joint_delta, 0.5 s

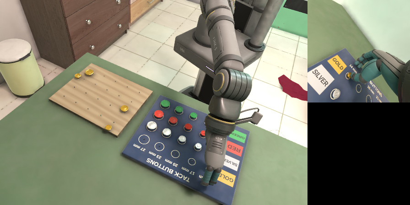R joints -25 61 34 44 -45 44 25, 580 406 36, 2 3 -100, 86 50 3, 25, tips 13 22 103, 20 60 106, 6 60 106. Torso joints 450. Base. Camera 863 470 553, -48 -45 -75, -74 66 7

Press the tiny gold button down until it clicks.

R502483502493508520486498t500500501i500496499m500497499 T499 B500500500
